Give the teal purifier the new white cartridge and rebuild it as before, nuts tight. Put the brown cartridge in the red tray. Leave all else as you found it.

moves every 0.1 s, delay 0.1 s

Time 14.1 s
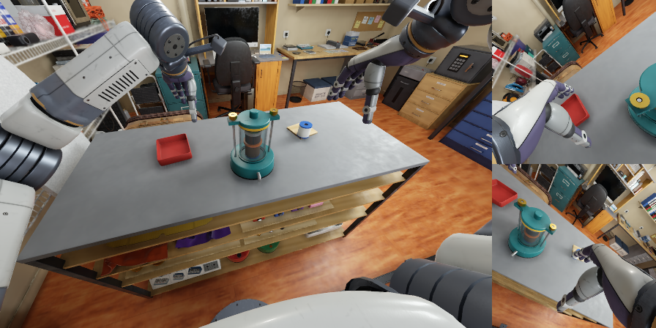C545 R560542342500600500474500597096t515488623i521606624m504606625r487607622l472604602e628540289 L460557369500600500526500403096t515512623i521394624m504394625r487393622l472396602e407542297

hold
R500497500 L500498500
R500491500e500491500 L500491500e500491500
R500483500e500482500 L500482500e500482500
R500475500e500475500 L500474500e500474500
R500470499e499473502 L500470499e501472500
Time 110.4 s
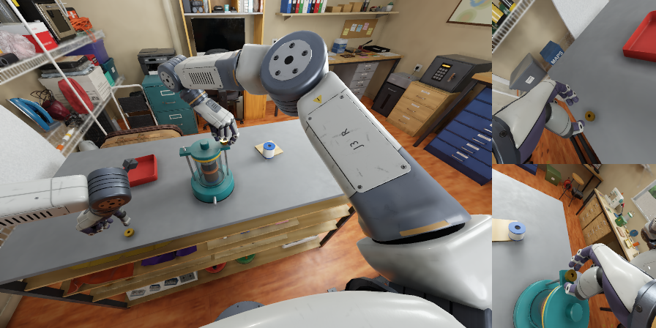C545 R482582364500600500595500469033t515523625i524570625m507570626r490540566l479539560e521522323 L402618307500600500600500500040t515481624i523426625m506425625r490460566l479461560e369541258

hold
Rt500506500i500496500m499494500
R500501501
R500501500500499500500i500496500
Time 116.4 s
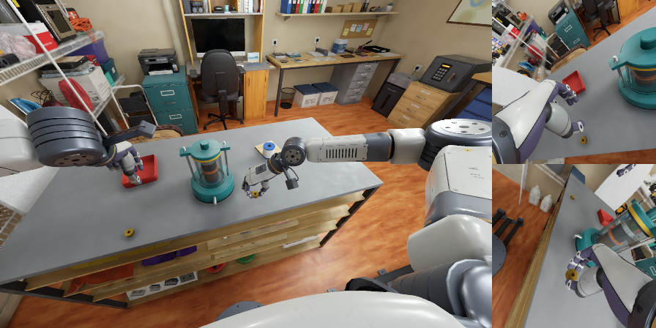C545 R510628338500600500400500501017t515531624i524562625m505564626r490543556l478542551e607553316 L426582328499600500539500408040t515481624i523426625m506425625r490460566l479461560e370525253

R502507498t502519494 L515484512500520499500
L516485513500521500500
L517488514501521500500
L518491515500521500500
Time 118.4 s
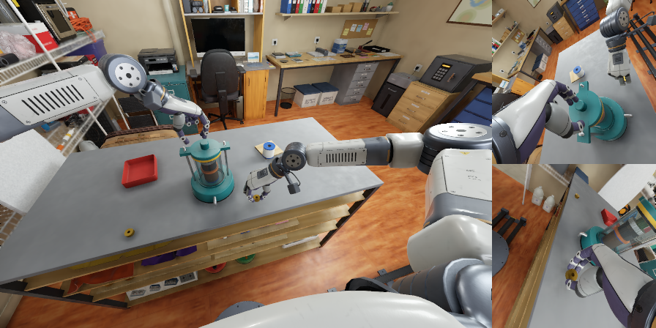C545 R511630337500600499400500499017t515531624i524562625m505563626r490543556l478542551e608554315 L462574357500600500417500444040t515481624i523426625m506425625r490460566l479461560e389534283

L511500510500512500500
L506500505500507499500
hold
hold
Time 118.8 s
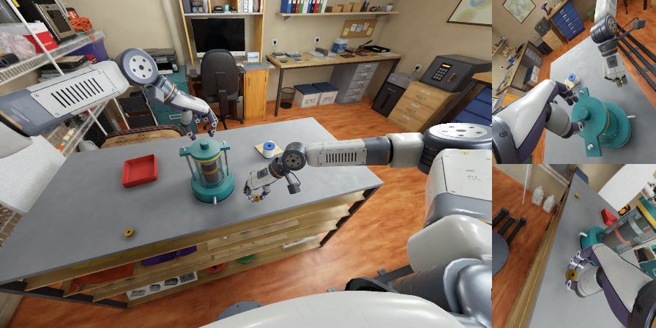C545 R510630337500600499400500499017t515531624i524562625m505563626r490543556l478542551e608554315 L465574360501600500411501454040t515481624i523426625m506425625r490460566l479461560e393537287

hold
hold
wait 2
R500507499501501500500 L500510500500500501500e500499500
R500515498 L499520500500499502500
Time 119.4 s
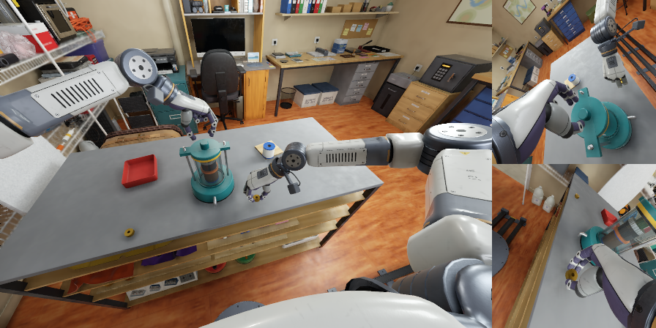C545 R510630337500600499400500499017t515531624i524562625m505563626r490543556l478542551e608554316 L465574360501600500411501454040t515481624i523426625m506425625r490460566l479461560e393537287

R500518498 L499526500
R500515500 L499523501
R500508501 L500515500
hold
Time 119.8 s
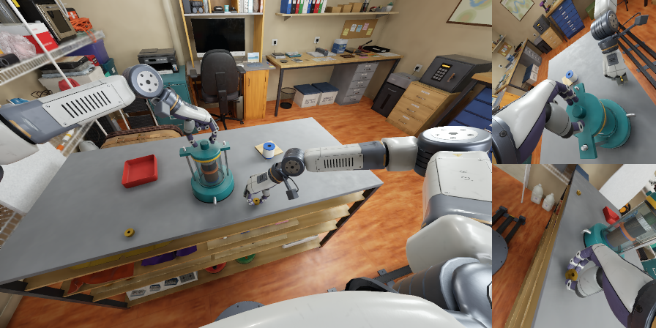C545 R510636337500600500400500500017t515531624i524562625m505563626r490543556l478542551e607557316 L465583360499600500412499453040t515481624i523426625m506425625r490460566l479461560e393540287

hold
L500499500
hold
hold
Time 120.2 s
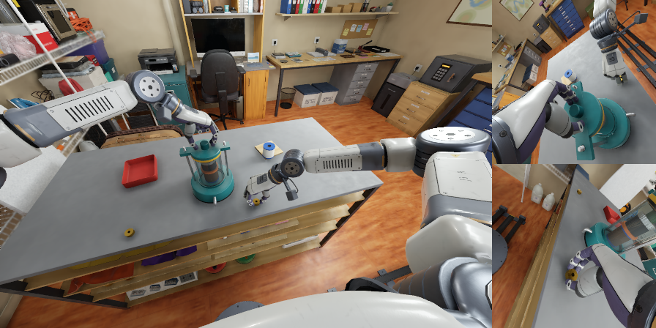C545 R511636337500600500400500500017t515531624i524562625m505563626r490543556l478542551e607557316 L465584360499600500412499453040t515481624i523426625m506425625r490460566l479461560e392540287

hold
R500500499 L501499500
hold
hold
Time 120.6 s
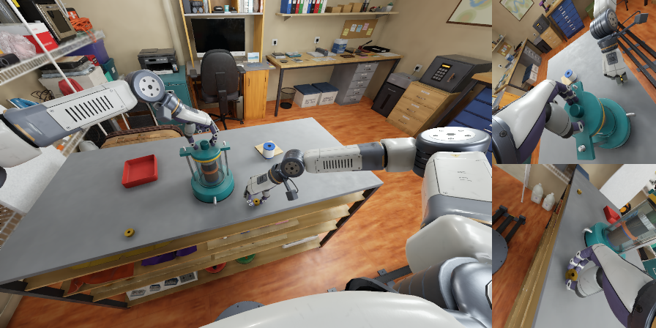C545 R511636337500600500400500500017t515531624i524562625m505563626r490543556l478542551e607557316 L465584360499600500412499453040t515481624i523426625m506425625r490460566l479461560e393540287

hold
Rt501514496i498493498m500491497 Lt500496500i500505500m500505500
R500499500t500505499i499498499m500497499
Rt500499500i500501500m500501500 Lt500496500i500505500m500505500
R500498500t500497500i500503500m500503500 Lt500497500i500505500m500505500
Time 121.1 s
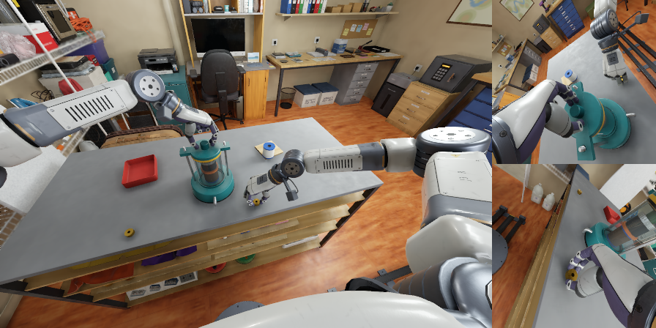C545 R511636337500600500400500500019t515529624i524563625m505564626r490543556l478542551e607557316 L465583360499600500412499453033t515478624i523430625m506430625r490460566l479461560e393540287

R499494500t500496500i500505500m500505500 Lt500497500i500505500m500505500
R499489500t500495499i500506500m501505499r500498504l500500503 Lt500497500i500505500m500505500
R500485500t500497500l500499503 Lt500497500i500505500m500505500
R500483500i500502500m501501500r500498507l501498506 Lt500497500i500505500m500505500
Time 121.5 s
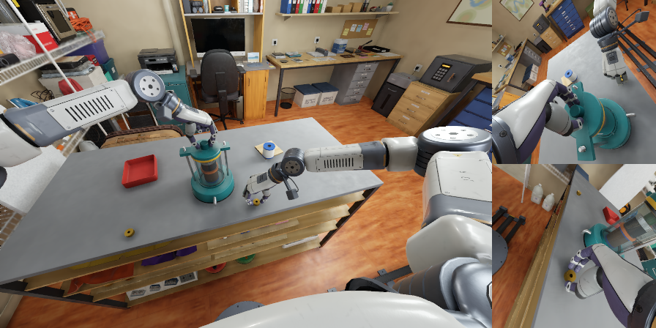C545 R510633337500600500400500500029t515525624i524568625m506569625r490542557l478541552e607556316 L465583360499600500412499453025t515475624i523435626m506435625r490460566l479461560e393540287

R500481501l500499503 Lt500501500i500501500m500505500
R499480500500501500500r500500502l501498503e502489499 Lt500495499i500503499m500502499
R498477501500503500500r500500502l500499503 Lt501485496i499507497m500506496r500500498l500500498
R497473502500505500500r500500502 Lt502475493i498512496m499510495r500500497l501500497
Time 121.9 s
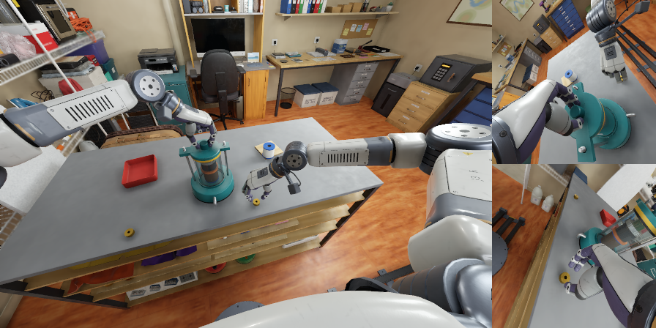C545 R510626337500600500400500501031t514524624i524569625m506569626r490541563l479539557e608552315 L465583360499600500412499453023t515475624i524437626m506437626r490460566l479461560e392540287

R496471503500508500500 Lt502474492i498512496m499511495
R495470504500509500500r500500502l500500501 Li498513496r500500497l501499497
R493471505500511500500 Lm500512495r500500497
R492470506500512500500r500499501 Ll500500498
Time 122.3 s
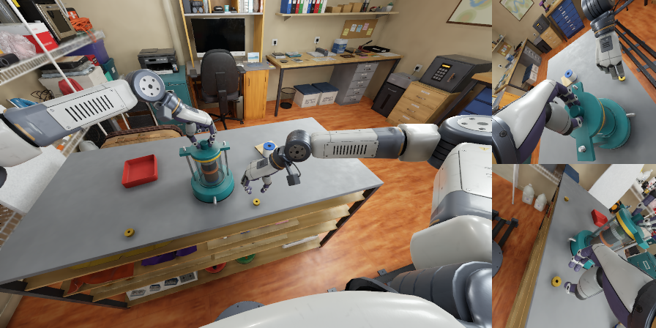C545 R509615338500600501401500511031t514524624i524569625m506569626r490541565l478539559e609547314 L465583360499600500412499453020t515473624i524438625m506438625r490460562l479460556e393540287

R492470505500513500500e497483501 Lt503476492r500500497l500500498
R492470505500513500500 L500499500
R492470505500513500500 L500494500r500499497l500499498
R492470506500513500500 L500489500
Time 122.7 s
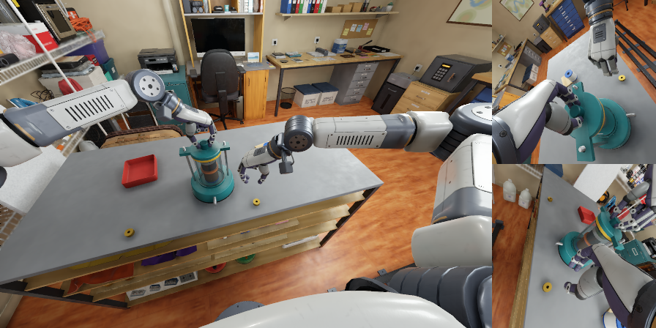C545 R506603340500600501404500528031t514524624i524569625m506569626r490540566l478539559e608541315 L465583360499600500412499453020t515473624i524438625m507438625r490460559l479460554e393540287

R493470505500513500500 L500484500
R492470505500513500500 L501481499r499499498l500499498
R492470504500513500500 L501478499
R492470505500513500500e490481503 L500475500e503487499
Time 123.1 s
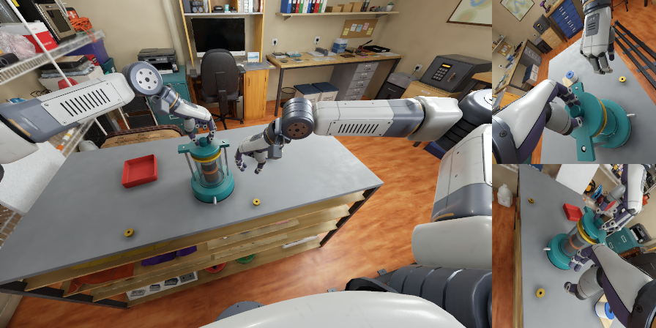C545 R503592342500600500410500544031t514524624i524569625m506569626r490540566l478539559e605536316 L465578360499600500412499453020t515473624i524438626m507438625r490459557l478459552e393537287

R492472506500513500500 L498471500r500498499e503484498
R491473507500514500500 L495468498e501484496
R488476507500513500500 L483466492500498500500e491485488
R486480509500513500500 L468468487500495500500e480487479
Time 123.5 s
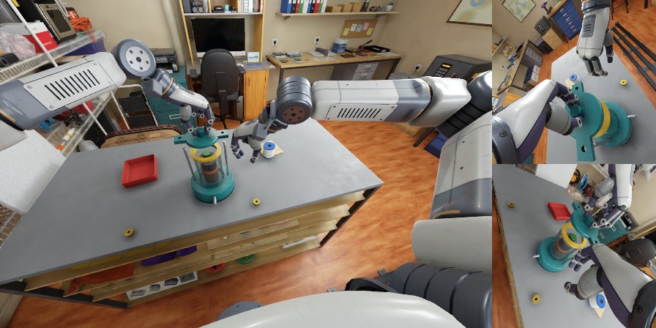C545 R499581345500600500420499560031t514524624i524569625m506569626r490540566l478539559e601529317 L464567359499600500412499453020t515473624i524438626m507438625r490457556l478458551e393532285

R482486511500513499500 L453472482500493500500e471490470
R479491514500513499500 L447480479500492500500e468495466
R476495516500513500500 L443491478500491500500e466501462
R476497517500513500500 L445503478500491500500e467507462
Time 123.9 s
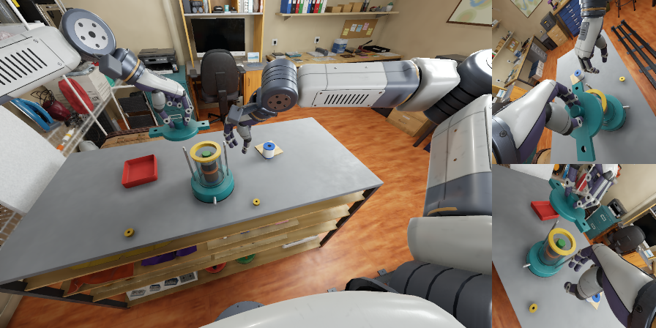C545 R493576350500600500431500572031t514524624i524569625m506569626r490540566l478539559e591524321 L447559353499600500417500445020t515473624i524438626m507438625r490457556l478458551e381530273

R476499517500513500500 L452521481499491501500e471514465
R475499517501513500500 L462537484499491501500e475518468
R474500518501514500500 L469549487499491500500e479521472
R474500519500514500500 L473553489500492500500e482522475
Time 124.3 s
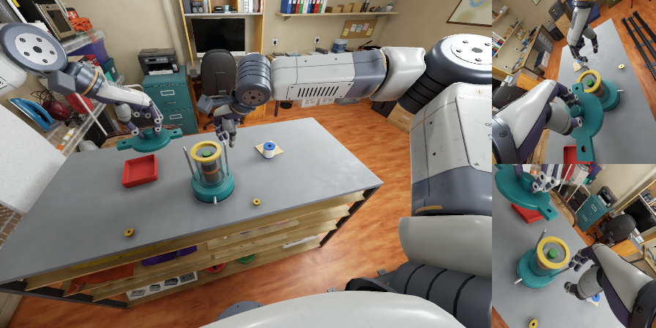C545 R483575356500600500445500583031t514524624i524569625m506569626r490540566l478539559e578521326 L429568346499600500424499435020t515473624i524438626m507438625r490457556l478458551e371536261

R475500518500513500500 L475554490500492500500e485521477
R475500518500513500500 L475555490500492501500
R476500517501512500500 L475553490500492500500
R477500516501512500500 L475553489500492500500
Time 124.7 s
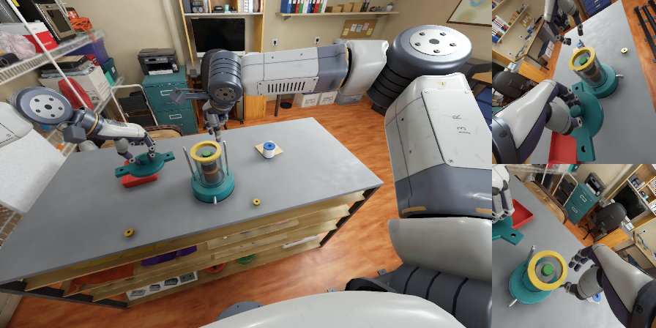C545 R473575363500600500461501592031t514524624i524569625m506569626r490540566l478539559e564520328 L419589342499600499431499427020t515473624i524438626m507438625r490457556l478458551e366544252

R479500514501511500500 L475554489500491500500
R481500512500510500500 L475554489500491501500e493516481
R485500511500508500500 L475552490500492501500e495513485
R489500508500506500500 L477549490500492500500e496512486
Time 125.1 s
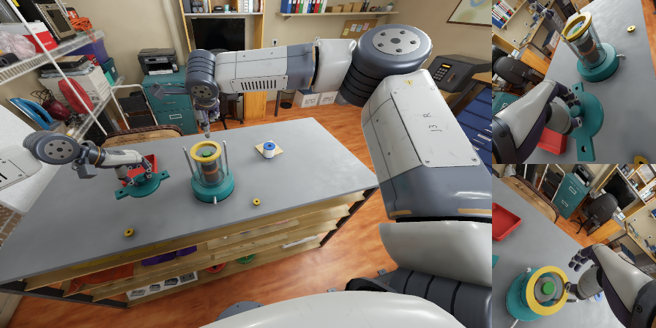C545 R465576369500600500474500597031t514524624i524569625m506569626r490540566l478539559e553520329 L410611338499600499440498420020t515473624i524438626m507438625r490457556l478458551e363551245

R494500505 L481540492500494500500
L486530494500495500500
L493515497
hold
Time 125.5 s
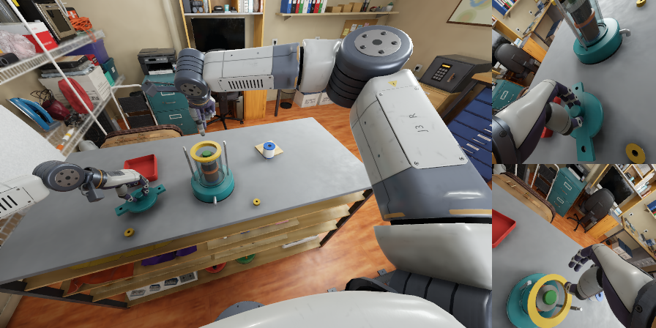C545 R463576371501600500478500597031t514524624i524569625m506569626r490540566l478539559e550520329 L403626335499600499447498416020t515473624i524438626m507438625r490457556l478458551e363555242

hold
hold
L500498500
hold
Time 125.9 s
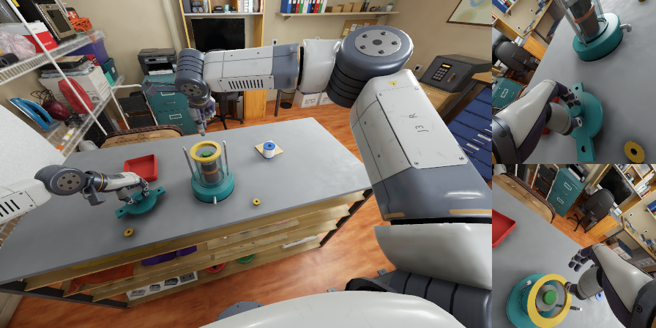C545 R463576371500600500478500597031t514524624i524569625m506569626r490540566l478539559e550520329 L402626335499600499447498415020t515473624i524438626m507438625r490457556l478458551e362555242

hold
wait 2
R500508500500501500500 L500506500501499500500
R500517500 L500513500501499499500
R500527500e499508503 L500517499501499499500
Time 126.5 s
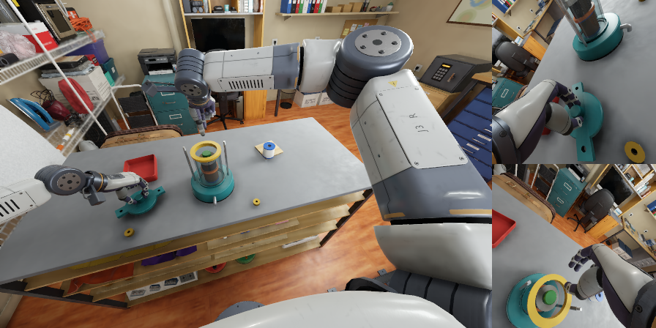C545 R463577371501600500478500598031t514524624i524569625m506569626r490540566l478539559e550521330 L402628335499600499447499415020t515473624i524438626m507438625r490457556l478458551e362556242

R500530500500500501500 L500512500
R501528499 L500506500
R501522499
R501512500
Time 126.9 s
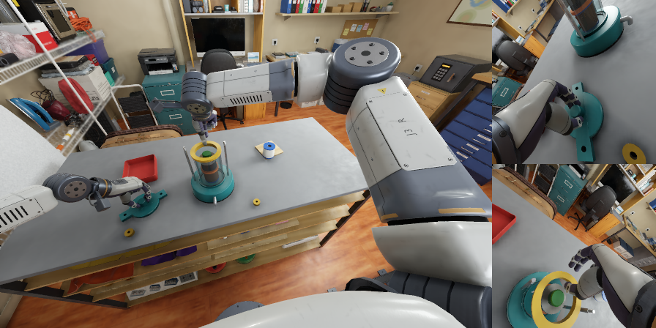C545 R463588371500600500478500598031t514524624i524569625m506569626r490540566l478539559e550525331 L402633335500600500448500415020t515473624i524438626m507438625r490457556l478458551e363558243

hold
hold
R500499499
hold
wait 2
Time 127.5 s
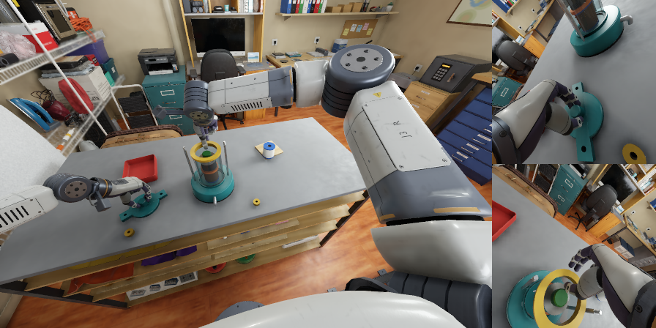C545 R463590371500600500478500598031t514524624i524569625m506569626r490540566l478539559e550526331 L402633335500600500448500415020t515473624i524438626m507438625r490457556l478458551e363558243

hold
R501499499
hold
Li498514495m499511495
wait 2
Rt501505500i500496500m500494500 L500500499t501487497i498507498m500506498
Lt500501500i499500500m501500500
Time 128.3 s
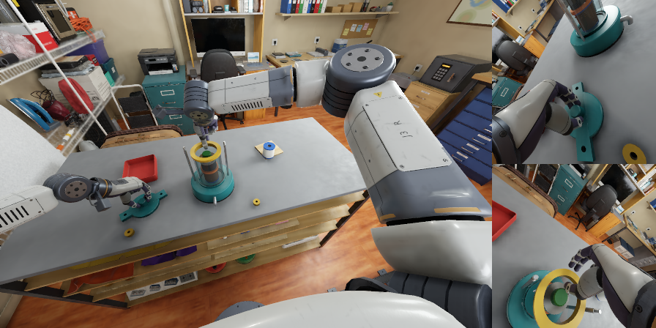C545 R463590371500600500478500598031t514524624i524569625m506569626r490540566l478539559e550526331 L402633335500600500448500415020t515473624i524438626m506438625r490457556l478458551e363558243

Rt500505500i500496500m500494499 L501499499t500502500i500498500m500498500
R500500500t500505500i500496500m500494499 L501498500t500504500i500496500m500496500
Rt500504500i500496500m500494500 L500494500t500509500i500488500m500489500r500501502l500501501
Rt500504500i500496500 L500488500t500522499i500477499m500477499r500504503l501503503
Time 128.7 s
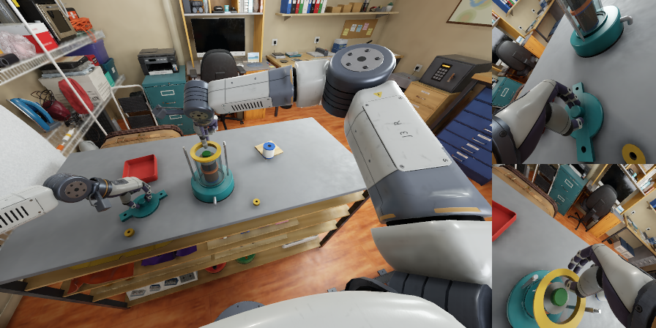C545 R463590371500600500478500598017t515530624i524564625m506561625r490540566l478539559e550526331 L402632335500600500448500415027t515476624i524435626m506435625r490457556l478458551e363558243

Rt500505500i500496500m500495500 L501483500500499500500t500530500i500469500m500469500r500501505l501502505
Ri500496500m500500499 L504480501500498500500t500529498i500469498m500468499r500501504
Rt500501500i500496500 L506478502500497500500t500518498m500479500r500500507l500500502
Rt500499499i500495500m500500499 L508475503500496500500r500501505l500499503
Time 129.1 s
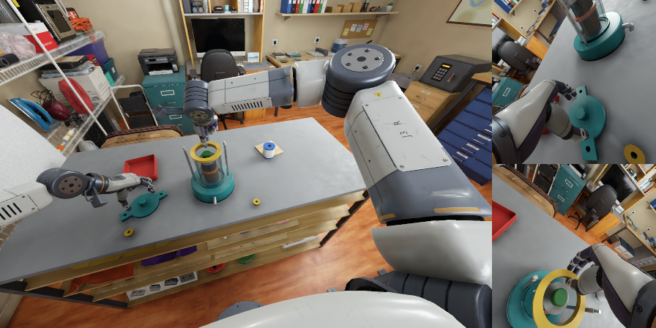C545 R463590371500600500478500598011t515534625i524559625m506559626r490540566l478539559e550526331 L403626336500600500449500414093t515508624i524400625m507400625r490459561l479461556e362555242

Rt500504499i499499500m500498500 L512472505500495500500e500488503
Rt501509498i499498499m500496499r500500499l501501499 L516470506500493500500t500501500i500499500r500500502l500500503e502486507
Rt501514496i498496498m500494498r500500497l501501497 L519469507500492500500
R500499500t501515495i499494497m499493497 L520469507500491500500
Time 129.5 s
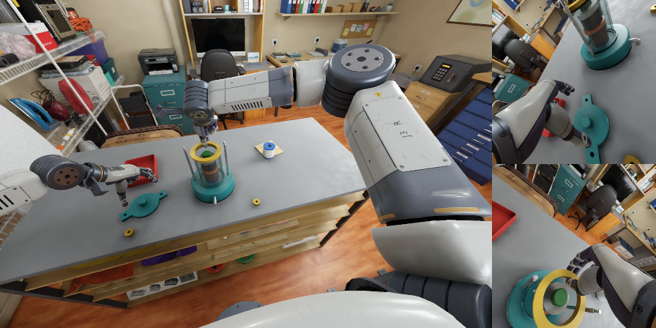C545 R463590371500600500478500598009t515535624i524559626m506559625r490540565l479539559e550526331 L408615338500600500456500410096t515513623i524394624m507394625r490460566l478460558e363551243

R500494500t501513496r500500497 L521469508499491500500
R500488500r500500497l500500498 L520469508500491500500
R500479500i499494498m500493497l500500498 L520469508500491500500
R500474500r500500497l500501498 L520469507500491500500
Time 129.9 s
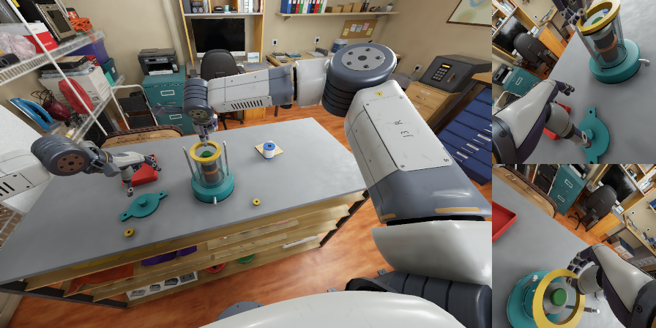C545 R463587370500600500478500598008t515535624i524558625m506558625r491540561l479540556e550525331 L416603340500600500467500406096t515512623i524394624m507394625r490460566l478461559e364547248

R500470500 L521468508500491500500e508482517
R502470502r500500497l500501498 L521469508500491500500
R506472512e503488495 L521469508500491500500
R512476524 L521470508500491500500
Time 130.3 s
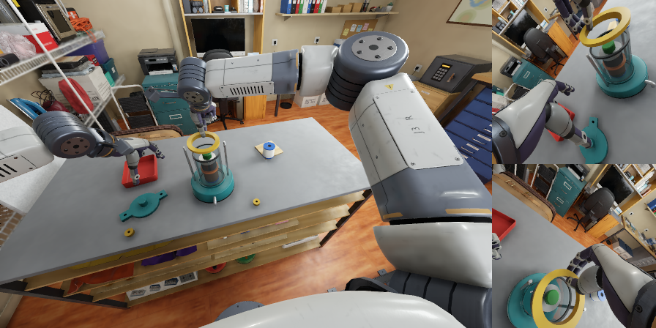C545 R463576371500600500478500598008t515535624i524558625m506558625r491540559l479541553e551520329 L424591343500600500479500402096t515512623i524394624m507394625r490460566l478461559e367540255

R519486537r499501499l500501498 L522472509500491500500
R524496546 L524474510500491500500
R526510550 L527477511500491500500
R526519549r500501499 L529481512499490500500e521482527
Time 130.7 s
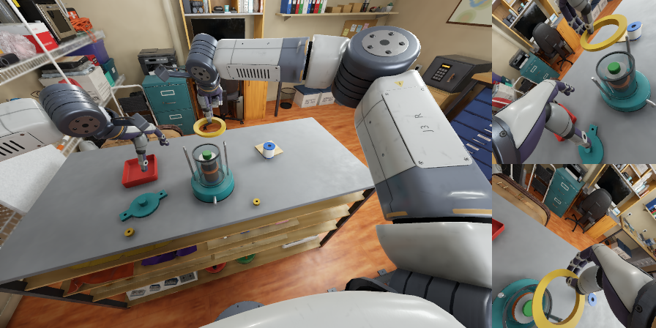C545 R470571385500600500478500598008t515535624i524558625m506558625r490541557l478542551e554523330 L432580347500600501491501400096t515512623i524394624m507394625r490460566l478461559e373534263

R522532541 L531487512499490500500e524482528
R518541534e502523507 L533492512500490500500
R514550528r500502499e499526507 L534497513500491500500
R512552525e499528506 L535499514500491500500
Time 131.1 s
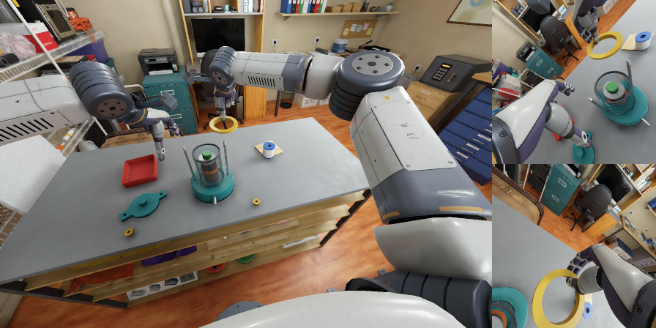C545 R478584401500600499478501598008t515535624i524558625m506558625r490542556l478542551e555532333 L444576351500600500504500400096t515512623i524394624m507394625r490460566l478461559e382528274

R512554523e497531506 L535500514500491500500
R512553522e496532505 L534500512500492500500
R512553522501500500500e493532504 L530500511500493500500
R511553522e489533503 L525500509501494500500
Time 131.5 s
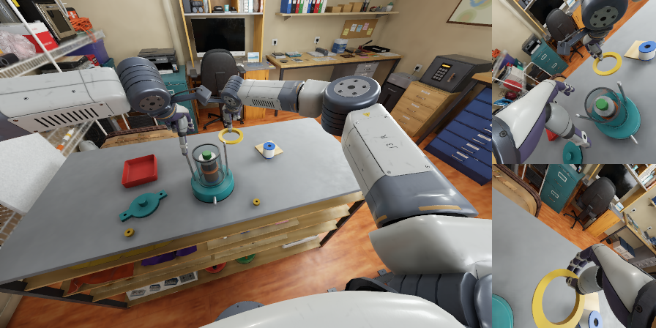C545 R483604409500600499478501598008t515535624i524558625m506558625r490543556l478542551e553544335 L457575356500600499515499401096t515512623i524394624m507394625r490460566l478461559e394525284

R511551521e488532502 L520500508501494500500
R510548520 L516500506500496500500
R509539516 L510500504500497500500
R506529512
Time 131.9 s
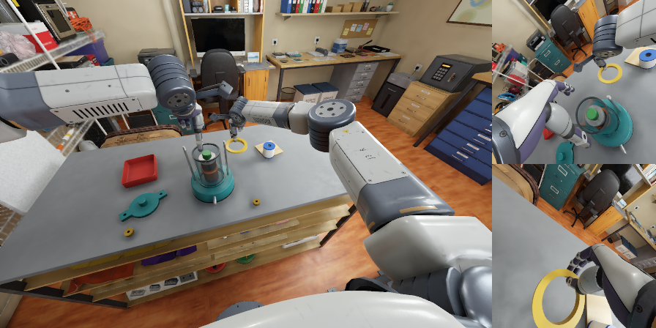C545 R487623418500600500478500598008t515535624i524558625m506558625r490543556l478542551e548556335 L465575359500600500522500402096t515512623i524394624m507394625r490460566l478461559e401524288

R503515507
R500506502
R500500500
hold
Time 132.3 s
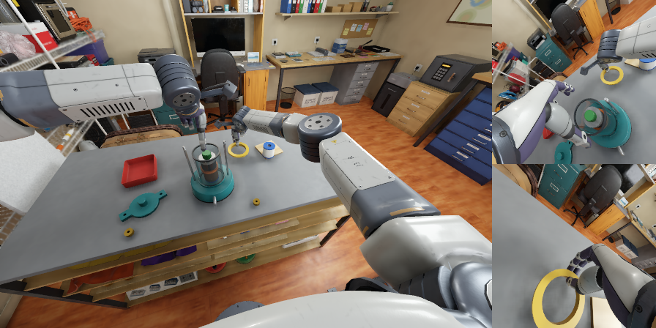C545 R488629420500600500478500598008t515535624i524558625m506558625r490543556l478542551e546560335 L465575359500600500523500403096t515512623i524394624m507394625r490460566l478461559e401524289

hold
hold
hold
hold
hold
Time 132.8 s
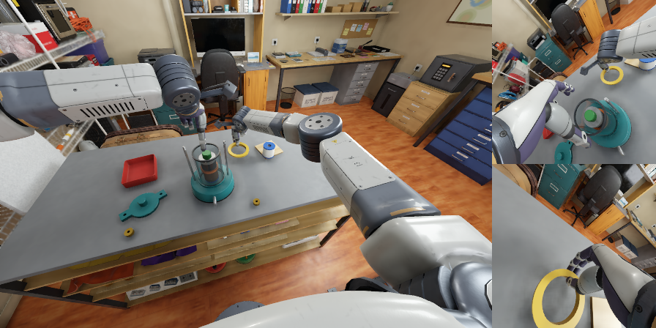C545 R489629420500600500478500598008t515535624i524558625m506558625r490543556l478542551e546559335 L465575359500600500523500403096t515512623i524394624m507394625r490460566l478461559e401524289

R499502502498500499500 L500510500
R499506503496500498500 L500522500500501500500
R498512503495499498500 L499534500
R499516502496499498500 L499538501
R500515501 L500535500e500515505
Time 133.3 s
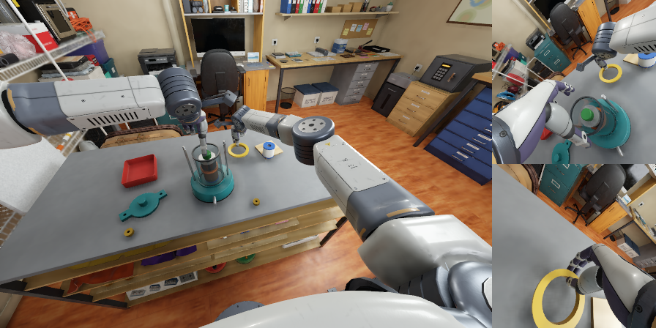C545 R488632421502600495478505597008t515535624i524558625m506558625r490543556l478542551e539564333 L465584359500600500522500402096t515512623i524394624m507394625r490460566l478461559e400530290

R500511500 L501527500e501510504
L501515500
hold
R500500500 L499501500
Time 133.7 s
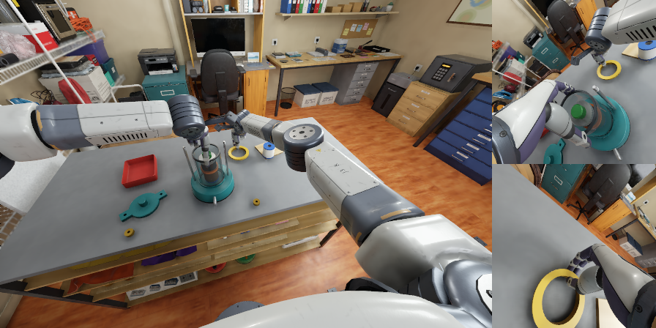C545 R488636421502600495477506597008t515535624i524558625m506558625r490543556l478542551e537566333 L465594360500600500522500402096t515512623i524394624m507394625r490460566l478461559e400533291

L499500500
hold
Rt500513496i499495499m500492496
hold
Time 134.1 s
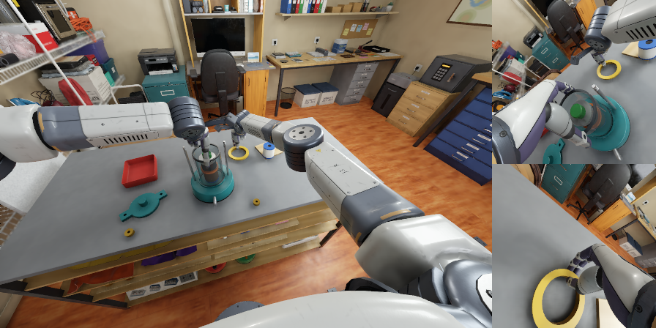C545 R488636421503600495477506597008t515535624i524558625m506558625r490543556l478542551e537566333 L465594360500600500522500402096t515512623i524394624m507394625r490460566l478461559e400533291

Lt500495501i500503501m500502500
Lt500491502i500509502m500505500
Lt500491501i500509501
Lt500498501i500502501m500505500
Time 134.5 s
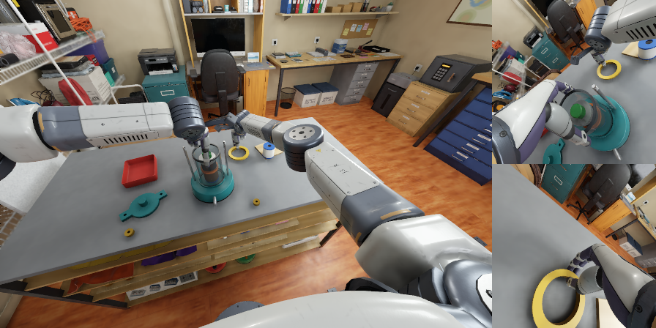C545 R488636421503600495477506597008t515535625i524558625m507558625r490543556l478542551e537566333 L465594360500600500522500402096t515509624i524397625m507397625r490460566l478461559e400533291

Lm499500500
Lt500490502i499506501m500503500r500500499
Lt501480503i499513502m500506501r500500497l501500498
Lt501472503i499516503m500511501
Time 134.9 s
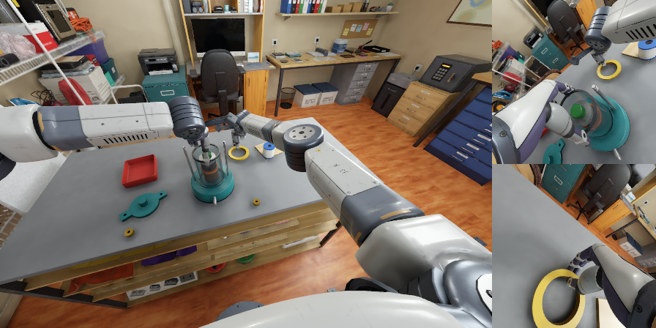C545 R488636421503600495477506597008t515535625i524558625m507558625r490543556l478542551e537566333 L465594360500600500522500402096t515509624i524397625m506398625r490460566l478461559e400533291

Lm500511500r500500497l501499497
Lm500511500r500500497
Lr500500497l500500498
Lr500500497l500500498
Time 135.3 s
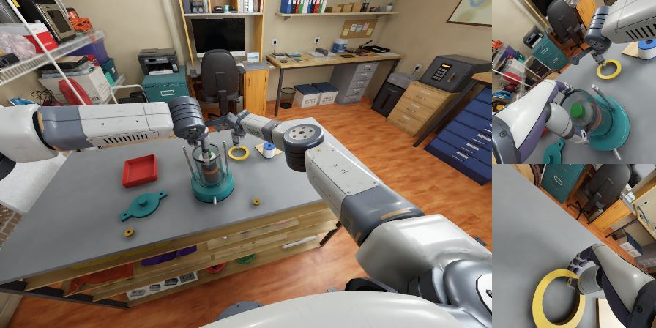C545 R488636421503600495477506597008t515535625i524558625m507558625r490543556l478542551e537566333 L465594360500600500522500402093t515507624i524398625m506399625r490460562l479460556e400533291

hold
Lr500500497l500499498
hold
L500496500
L500491500t500475502r500499498l500499498
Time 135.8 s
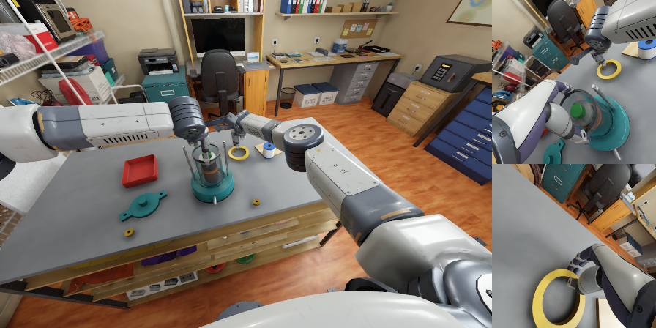C545 R488636421503600495477506597008t515535625i524558625m507558625r490543556l478542551e537566333 L465593359500600500522500402093t515507624i524398625m506399625r490460558l479459553e400533291

L500480500
L500471500
L500462500r499499499
L500459500e503480495
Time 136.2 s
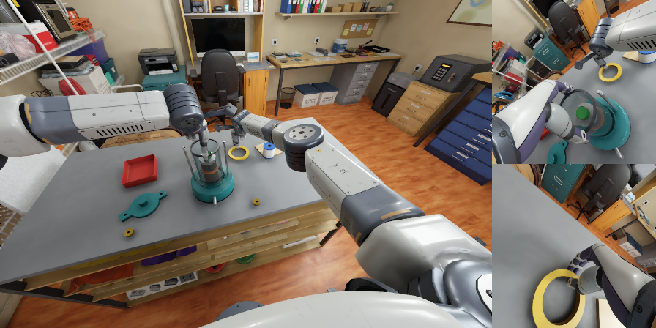C545 R488636421503600495477506597008t515535625i524558625m507558625r490543556l478542551e537566332 L465584359500600500522500402093t515506624i524398625m506399625r490459556l478458551e400529290

L500457500e503478494
L501458500i498515502r500498500e504479494
L500457500e505481495
L500457500e505482495
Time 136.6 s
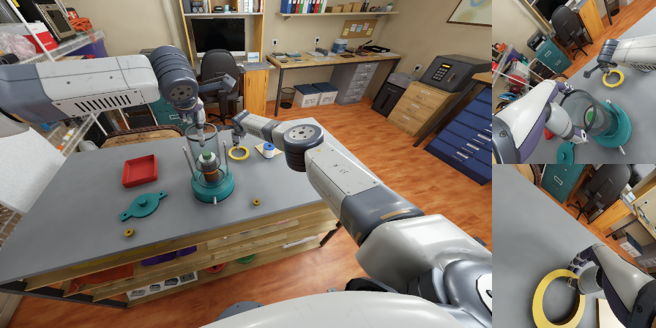C545 R488636421503600495477506597008t515535625i524558625m507558625r490543556l478542551e537566332 L465568360500600500522500402093t515507624i524399625m506399625r490457556l478458551e401521288

L500457500e506482495
L500458500e507482495
L499457501500501500500e507483495
L495456502500502500500e506484495
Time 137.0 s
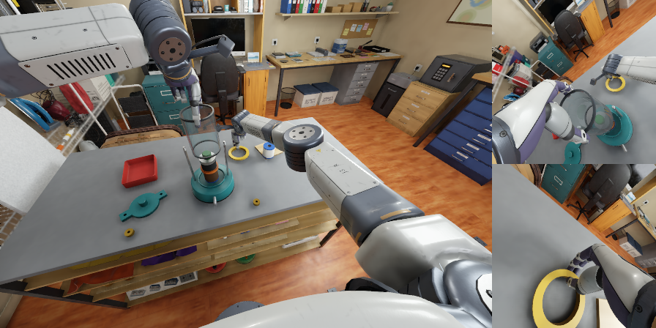C545 R488636421503600495477506597008t515535625i524558625m507558625r490543556l478542551e537566332 L465552360500600500521500402093t515506624i524399625m506399625r490457556l478458551e404515286

L485458507500506500500e499490493
L472463514500511500500e492497493
L459473521500515500500e485505493
L451484525500518500500
